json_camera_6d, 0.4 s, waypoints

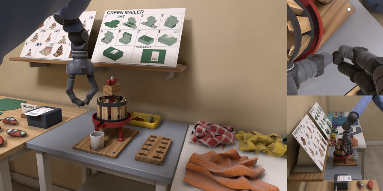R -259 21 811, -1 97 24, -94 7 -34, 8, tips 0 -15 176, 15 15 177, -15 15 178. Base. Camera 395, 3 -97 -24
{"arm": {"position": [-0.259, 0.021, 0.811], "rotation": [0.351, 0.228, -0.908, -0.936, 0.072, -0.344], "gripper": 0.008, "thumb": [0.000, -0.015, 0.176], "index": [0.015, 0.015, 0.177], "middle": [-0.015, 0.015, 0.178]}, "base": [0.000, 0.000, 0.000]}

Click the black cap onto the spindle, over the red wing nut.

{"arm": {"position": [-0.197, -0.073, 0.789], "rotation": [-0.080, 0.235, -0.969, -0.997, -0.042, 0.072], "gripper": 0.000, "thumb": [0.000, -0.008, 0.173], "index": [0.015, 0.009, 0.175], "middle": [-0.015, 0.010, 0.175]}, "base": [0.000, 0.000, 0.000]}
